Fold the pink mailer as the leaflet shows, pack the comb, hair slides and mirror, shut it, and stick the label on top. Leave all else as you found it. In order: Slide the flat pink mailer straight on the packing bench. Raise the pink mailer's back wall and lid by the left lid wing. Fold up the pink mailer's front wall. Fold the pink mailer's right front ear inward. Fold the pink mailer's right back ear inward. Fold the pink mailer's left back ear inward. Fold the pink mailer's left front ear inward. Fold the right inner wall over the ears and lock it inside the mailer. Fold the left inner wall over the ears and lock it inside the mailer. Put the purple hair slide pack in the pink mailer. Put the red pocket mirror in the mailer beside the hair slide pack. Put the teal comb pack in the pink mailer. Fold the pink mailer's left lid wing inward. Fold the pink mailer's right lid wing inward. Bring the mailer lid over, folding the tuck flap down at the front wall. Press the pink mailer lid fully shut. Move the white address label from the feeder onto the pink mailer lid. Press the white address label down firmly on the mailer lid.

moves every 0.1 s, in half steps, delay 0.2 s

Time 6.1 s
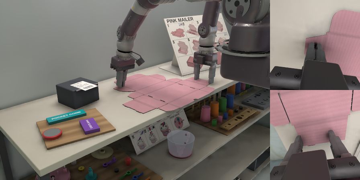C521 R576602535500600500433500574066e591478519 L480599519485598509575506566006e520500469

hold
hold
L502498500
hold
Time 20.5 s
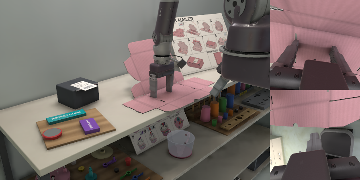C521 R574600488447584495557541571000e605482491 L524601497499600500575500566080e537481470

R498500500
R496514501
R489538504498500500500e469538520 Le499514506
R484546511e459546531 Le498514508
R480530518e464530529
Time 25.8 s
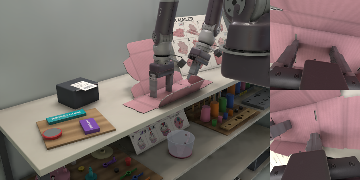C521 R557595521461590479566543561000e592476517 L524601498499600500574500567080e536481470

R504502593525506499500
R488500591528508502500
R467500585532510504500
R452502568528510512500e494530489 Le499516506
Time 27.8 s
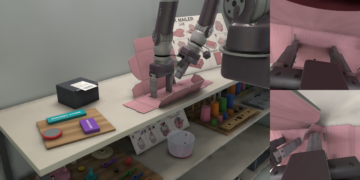C521 R543594526453587486566545560000e589480515 L524601498500600500575500566079e536481470

R496502501
R522484504
R547472511500500498500
R571480520505498485500
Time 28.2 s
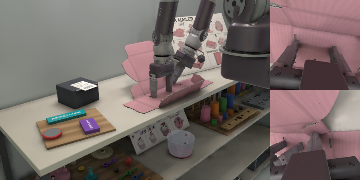C521 R539597525453587486565546560000e586483514 L524601498500600500575500566079e536481470

R587498526510496471500
R586510527513494458500
R578516528514494452540
R557520522515496456540
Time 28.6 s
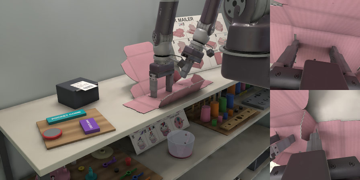C521 R552594528461591488568537563000e592476516 L524601498500600500575500566079e536481470

R536522513513498464540
R527524509510498469524
R520528510509498477500
R511536506507498487500
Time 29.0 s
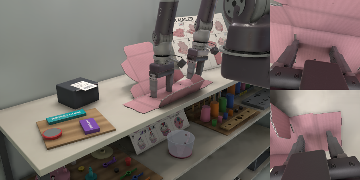C521 R565597533490599496574510567059e586474519 L524601498500600500575500566079e536481470

R502532502
R500522500
hold
hold
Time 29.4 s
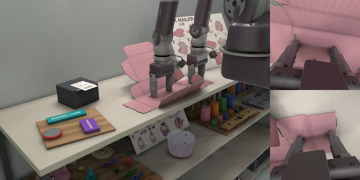C521 R567602534500600500573500568064e583478519 L524601498499600500575500566079e536481470

L501502496498498500500
L499486494500496498460
L482476486514496493460
L464474475525498489460
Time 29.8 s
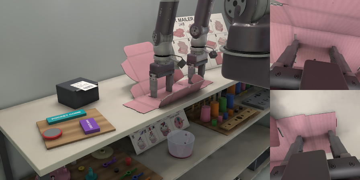C521 R567602534500600500573500568064e583478519 L524601497499600500575501567080e537481470

L450478465529498487461
L444482466531498486500
L435488471532498484500
L428492471534498484500
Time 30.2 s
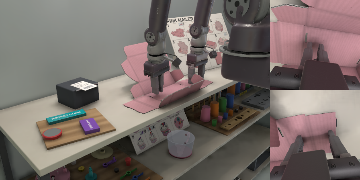C521 R567602534500600500573500568064e583478519 L518597492506599514572486568000e529476461

L420496472534496484500
L414498479532496484500e432538442
L412502503523498488500
L418504531514498493500
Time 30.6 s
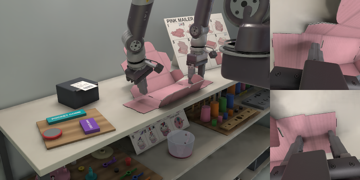C521 R567602534500600500573500568064e583478519 L504595486517591537568462563000e518481444

L444506554511498494500
L475510562514496493500
L512512553514496491500
L536514532512498492500
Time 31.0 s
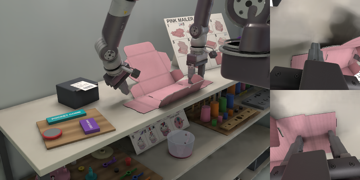C521 R567602534500600500573500568064e583478519 L488595490523584550563448558000e507490441

L548514504
L547510479498502500500
R500522498500502500500 L547500467491502504500
L545484470488500510500
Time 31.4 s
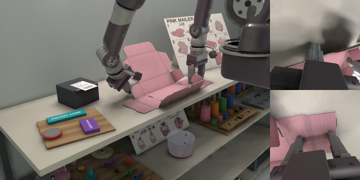C521 R567602534500600500573500568064e583478519 L492597497526578557559441554000e508494443

L552474486487500512500
L559472502487500512500
L560482518490500510500
L555496531493502507500
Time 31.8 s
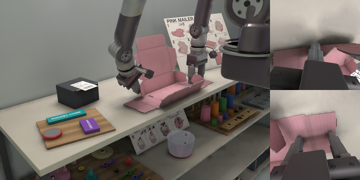C521 R567602534500600500573500569064e583478519 L501594491522583552563448558000e515485442

L544508537495502503500
L533518537
L521524537
L510524531
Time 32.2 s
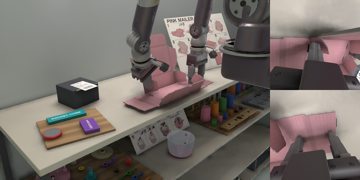C521 R567602534500600500573500569064e583478519 L512593496516587547566455560000e524481447

L502516519
L499504504
L492484480
L484472458498500500500
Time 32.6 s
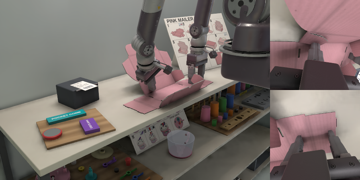C521 R567602534500600500573500569064e583478519 L515597502517587546566455560000e526485451

L481482433494502501500
L482500415490502500500
L491508402487502502500
L496508397489502502500
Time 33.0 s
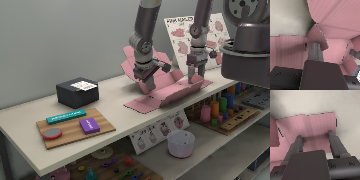C521 R567602534500600500573500568064e583478519 L513593493517588545566456561000e524480446

L503508394491502504500
L509508394
L526508403502500502500e504494440
Re491518502 L541508418508498500500e516500438
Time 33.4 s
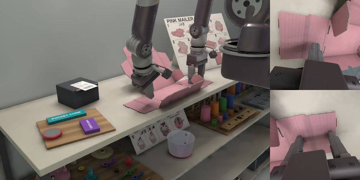C521 R567602534500600500573500568064e583478519 L512595473516591539568461562000e522478436

L553508447510496500500e526506454
L559508479510496500500e525508478
L552508515506498499500e518506512
L535506540e512506533
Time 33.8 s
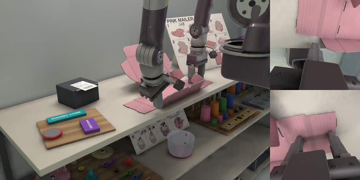C521 R567602534500600500573500568064e583478519 L519596456514589544567459561000e525477424

L505508546e499508536
L477508542
L463494542498500498500
L464478546498502498500
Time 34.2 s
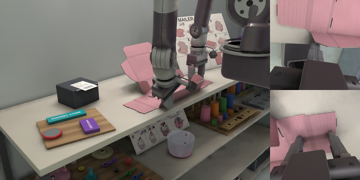C521 R567602534500600500573500568064e582478519 L527598461514587546567457561000e528479428

L480474557493504495500
L497478567490506490500
L514488562488508487500
L522498551488508487500
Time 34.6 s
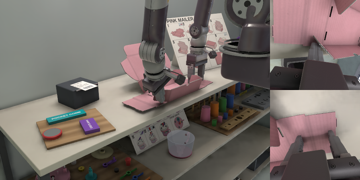C521 R567602534500600500574500567064e582478519 L521595470517588544567457561000e524477435

L533508539490508490500
L539514530491506492500
L539520518495504495500
L537520507
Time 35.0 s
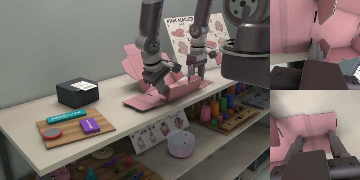C521 R567602534500600500574500567064e582478519 L525594481527590535567457561000e524476447

L522514502
L504502499
L475486495502498500500
L449472492503502505500
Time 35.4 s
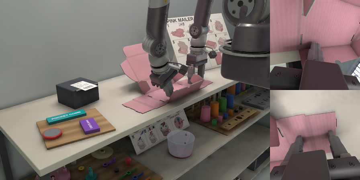C521 R567602534500600500574500567064e582478519 L532598483529590532567457561000e527479451

L435466487498526518500
L433462487494554531500
L448460494495574536500
L465458499497582534500
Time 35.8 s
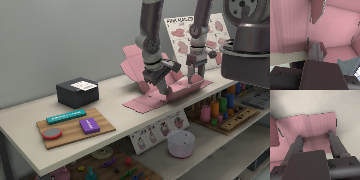C521 R567602534500600500574500567064e583478519 L523593481527591531573460556000e523475447

L481462504498586530500
L487466505499588526540
L485478503499590524540
L480490500499590524540
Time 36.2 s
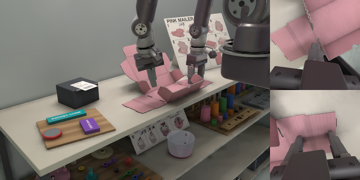C521 R567602534500600500574500567064e582478519 L515584480517597517598481506000e525466448

L478500498497590524540
L480502498498584522538
L488502500497552514500
L496500501499518506500
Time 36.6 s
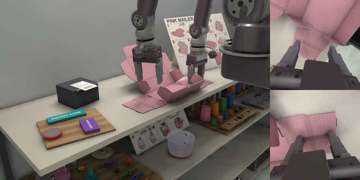C521 R567602534500600500574500567064e582478519 L511581480508599508583498444080e528464449

hold
hold
hold
hold
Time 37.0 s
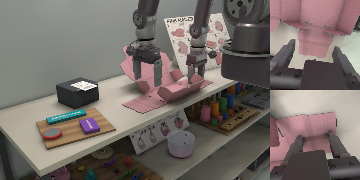C521 R567602534500600500574500567064e582478519 L510582480504600506567502426094e529464450

hold
L498502500
hold
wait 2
L524512531500500500490
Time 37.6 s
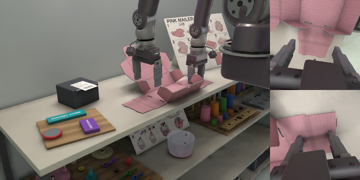C521 R567602534500600500574500567064e582478519 L509582480504600506568502427094e529464450

L544526556500502500500
L536528544
L515522517500500500481
L504518501502500500500
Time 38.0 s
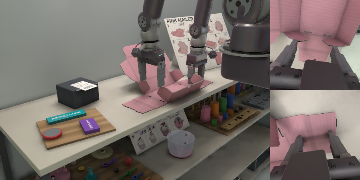C521 R567602534500600500574500567064e583478519 L515585486504600506567502426084e531467454

R502518498 L502518498504500501481
R502504498 L505522495502500500500
R506488499500500498460 L503520496502500502483
R525482517502500498460 L505526495498500500500
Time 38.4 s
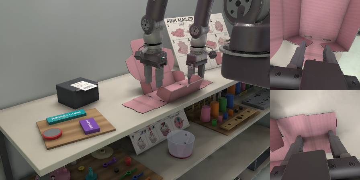C521 R567602534500600500574500567064e582478519 L516587487502600508567505426045e532468455

R545482540505500497463 L505524495498500498488
R557488550503500495500 L507528493497500495500
R555490550503500495500 L505524495496500497500
R536502534503500495500 L505524493496500497500
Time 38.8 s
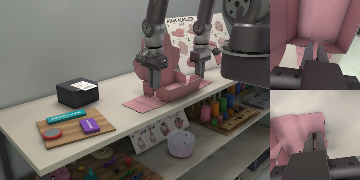C521 R573599539502600502574498567008e586475520 L516590487502600508567505426014e532470456

R517512516503500496500 L504524493
R503516505 L504524493
R498516502
R498514500
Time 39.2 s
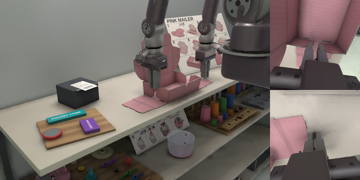C521 R580600545504600503574495567008e591476525 L516590487503600508567504426013e531470456

R500510498
hold
R498504500
hold
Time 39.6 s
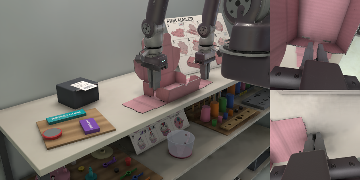C521 R580602545504600504574495567008e590478526 L516590487503600508567504426013e531470456

hold
R496502499
R495500497
R491500494
R489500492
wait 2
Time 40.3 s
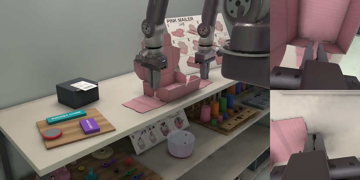C521 R579602544504600504574494567007e590478525 L516590487503600508567504426013e531471456

R495496497
R495490497
R493484495
R493480495
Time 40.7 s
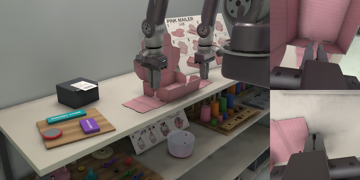C521 R579602544505600504574494567007e589478525 L516590487503600508567504426013e531471456

R491474492
R488470487
R483470484
R479470482
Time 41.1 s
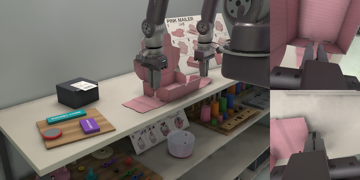C521 R578598544505600504574494567007e590475523 L516590487503600508568504426013e531471456

R478474479
R476482477497500504500
R471490472492500509500
R466500467487498514500 L504524493496500497497
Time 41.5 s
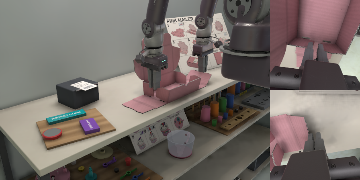C521 R575592541505600504574494567007e589469519 L516590487503600508567504426013e531471456

R466516467484498517500
R473526474485500515500 L501522496498500498500
R493540486489500512500 L501522496
R507552495495500507500 L500522498
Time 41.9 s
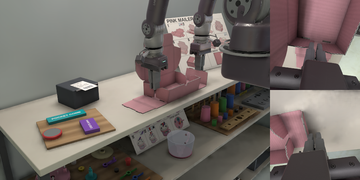C521 R570591536497600497574504568007e589469518 L517591487503600507567503426007e531471457

R510542500495500505500
R504522501495500505500
R496496499495500507500
R491472494492500509500
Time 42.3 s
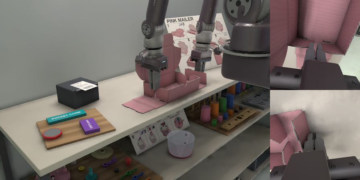C521 R570600534491599492573512567007e589476523 L517591487503600507567503426007e531471457

R484458487485500513500
R478452479482500519500
R469454473482500521500
R464460468482500519500 L499522496
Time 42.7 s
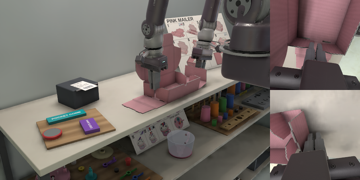C521 R569596533484598485572522566007e592473523 L517591487503600507568503426007e531471457

R460470465484500517500
R458480465487500514500
R462488468493500505500
R467494471503500495500
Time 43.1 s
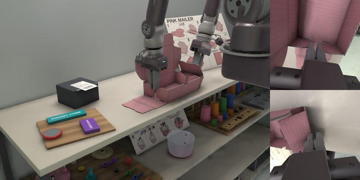C521 R563587527471592474568539562008e594469522 L517591487503600507567503426007e531471457

R482498480518498479500
R492500490529498465500
R497500495535500460500
R496502497534500464500
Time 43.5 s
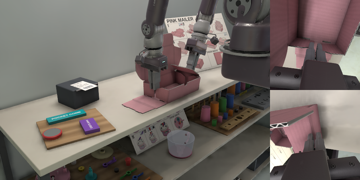C521 R556586522475594476569534563008e589467516 L517591487504600507567503426007e531471457

R496504499527500475500
R496510501515500487500
R496514499
R494516499
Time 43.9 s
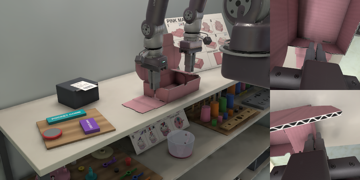C521 R556585521498600498574502568008e581464505 L516591487504600507567503426007e531471457

R495520497
R493524496
hold
hold
